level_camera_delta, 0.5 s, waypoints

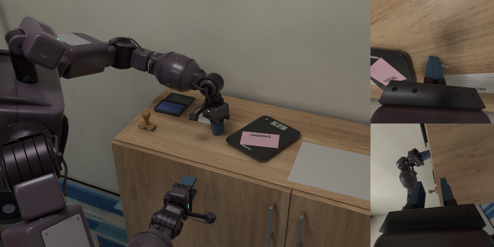R -29 933 1038, 36 5 93, -2 100 -5, 36. L 75 925 1314, 12 98 -17, -52 21 83, 0. Camera 940, -3 56 83, 100 5 0

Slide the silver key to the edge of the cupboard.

R500505497504500498500 L500504495497457498501
